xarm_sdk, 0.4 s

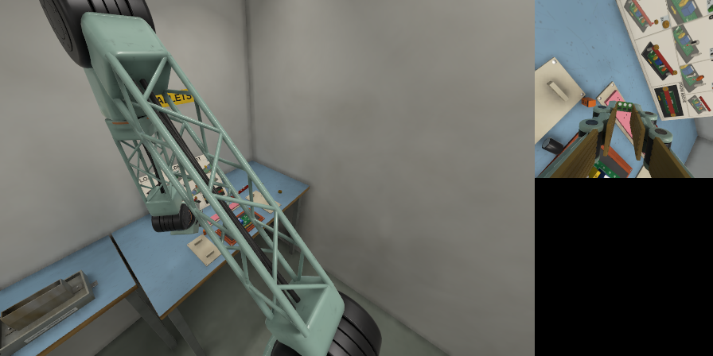R 716 -126 123, 52 -45 -73, 51 -52 69, 22. Base. Camera 38 144 803, 55 -62 -56, -75 -66 0
arm.set_servo_cartesian([715.6, -125.5, 122.8, 136.6, -2.1, 46.5])
arm.set_gripper_position(107)
base.move(0.0, 0.0, 0.0)

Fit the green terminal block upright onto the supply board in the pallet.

arm.set_servo_cartesian([689.4, -153.2, 122.9, 148.9, -18.7, 12.3])
arm.set_gripper_position(89)
base.move(0.1, 0.0, 0.0)
